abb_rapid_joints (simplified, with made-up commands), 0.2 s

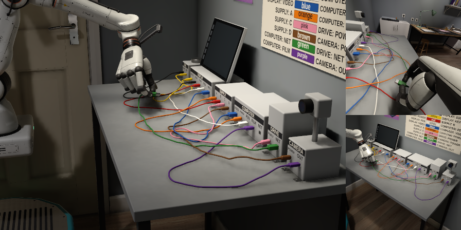R joints 8 14 100 -69 80 116, 616 -247 855, 37 -19 -91, -49 -87 -2, 1, tips 27 51 154, 26 82 156, 9 65 88, -15 62 78, -32 60 71. Torso joints 290. Base. Camera 279 -1885 1327, 23 92 -31, 97 -25 -1
MoveAbsJ [8.1,13.8,99.5,-69.2,80.1,116.0], v10, fine, tool0;
g_MoveTo 0.7;
Set_thumb [26.7,51.2,154.3];
Set_index [25.7,81.9,155.9];
Set_middle [8.9,64.6,87.5];
Set_ring [-14.7,61.7,78.1];
Set_little [-31.8,60.4,71.2];
Set_torso [289.5];
Set_base [0.0,0.0,0.0];

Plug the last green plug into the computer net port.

MoveAbsJ [8.2,13.8,99.5,-69.1,80.1,115.8], v10, fine, tool0;
g_MoveTo 0.0;
Set_thumb [27.2,59.9,149.9];
Set_index [26.7,74.2,152.3];
Set_middle [8.9,64.6,87.4];
Set_ring [-15.1,62.1,77.7];
Set_little [-30.9,59.9,71.6];
Set_base [0.1,0.1,0.0];
